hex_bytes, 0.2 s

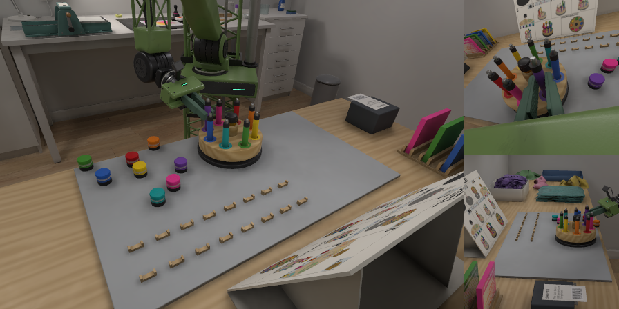R -38 336 653, 71 31 -63, -66 0 -75, 14. Base. Camera 442, 3 57 82, 100 -6 0

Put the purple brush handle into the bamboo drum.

77C80082B800800800FF8800800800
